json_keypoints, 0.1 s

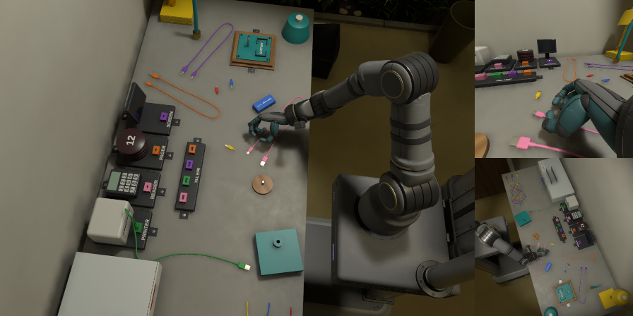R 408 -190 30, 37 60 -71, 85 -53 0, 6, tips 15 26 91, 15 53 92, 5 37 62. Base. Camera 438 381 1047, 2 -44 -90, -99 -12 4
{"arm": {"points": [363.1, -261.7, 115.0, 396.6, -182.8, 30.1, 418.9, -196.6, 30.1], "thumb": [14.6, 25.9, 90.8], "index": [15.3, 52.8, 91.7], "middle": [5.3, 36.8, 62.1]}, "base": [0.0, 0.0, 0.000]}

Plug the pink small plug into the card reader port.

{"arm": {"points": [375.2, -244.3, 104.9, 408.6, -165.4, 19.9, 430.9, -179.2, 19.9], "thumb": [14.7, 26.0, 90.8], "index": [15.3, 52.9, 91.8], "middle": [5.3, 36.8, 62.0]}, "base": [0.0, -0.2, 0.000]}
